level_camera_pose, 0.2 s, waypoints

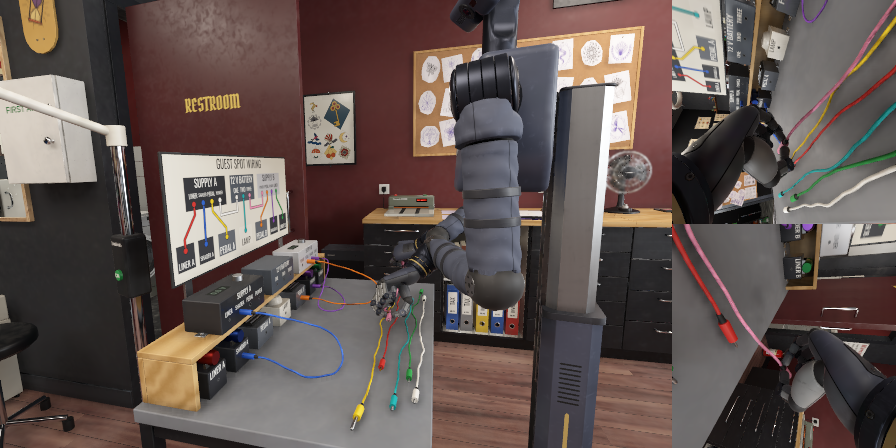R 239 374 1308, 9 68 73, -98 -7 19, 1, tips 16 35 106, 19 57 108, 6 45 62, -10 43 55, -22 42 51. L 119 375 843, -20 80 -57, 97 7 -23, 1, tips 17 -35 106, 19 -58 108, 7 -45 62, -10 -43 56, -22 -42 51. Base. Camera 435, 0 16 99, 100 3 0
R560593577509568573402493519001t500500500i500500500m500500500r500500500l500500500 L530594461480580443597507477001t500500500i500500500m500500500r500500500l500500500 B500500500

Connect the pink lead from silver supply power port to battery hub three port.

R556591572501566575400495506000t501508496i501490494m500499501l501499501 L528591463472578444593507464000t501496498i501505498r500500499l501500500
